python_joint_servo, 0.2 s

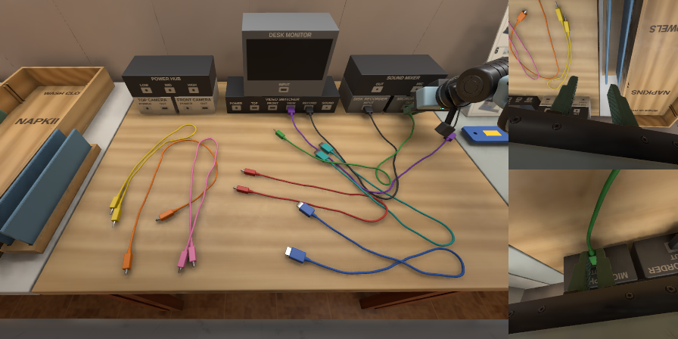R joints 123 51 -107 65 86 -41 19, 727 -456 29, 59 0 -80, 0 100 0, 11. L joints 138 76 -78 114 99 -100 24, 459 391 235, 25 -7 -96, 26 97 0, 45. Torso joints 337. Base. Head 0 53. Camera 209 0 430, 60 0 -80, 0 -100 0
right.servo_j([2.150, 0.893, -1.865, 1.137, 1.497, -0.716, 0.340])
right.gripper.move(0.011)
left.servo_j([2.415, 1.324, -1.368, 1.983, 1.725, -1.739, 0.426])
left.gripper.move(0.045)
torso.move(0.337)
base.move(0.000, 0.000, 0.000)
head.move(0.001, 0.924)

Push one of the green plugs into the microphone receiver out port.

right.servo_j([2.131, 0.858, -1.848, 1.073, 1.514, -0.691, 0.309])
right.gripper.move(0.000)
left.servo_j([2.412, 1.317, -1.371, 1.974, 1.722, -1.738, 0.425])
base.move(0.000, 0.000, -0.001)
head.move(0.001, 0.922)
